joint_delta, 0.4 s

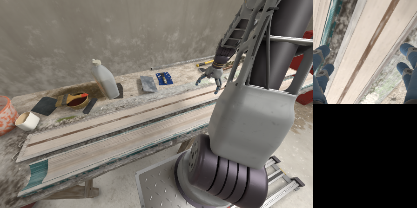R joints 43 32 105 1 42 -71, 697 -366 104, 1 1 -100, 89 46 1, 116, tips 19 -66 146, 18 66 147, -18 67 146, -18 -66 147. Torso joints 371. Base. Camera 299 162 560, 62 -24 -75, -36 -93 0

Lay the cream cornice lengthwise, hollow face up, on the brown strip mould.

R622472532493493567500t500500500i500501499r500500500 B500500500
